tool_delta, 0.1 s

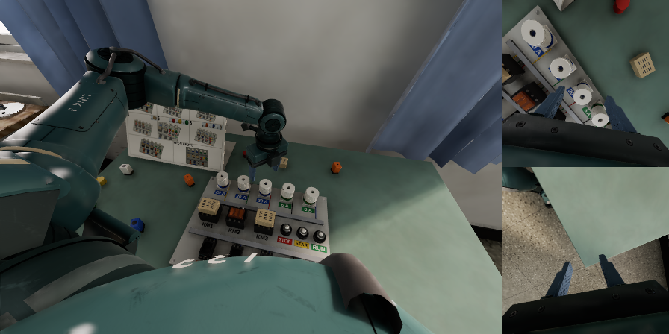R 521 378 -23, -1 100 0, 42 0 91, 50. L 42 440 389, -3 100 6, 87 -1 49, 74. Base. Head 25 47. Camera 548, 0 73 68, 100 0 0

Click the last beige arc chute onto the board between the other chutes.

R500500500 L531554501496505534500 B500500500
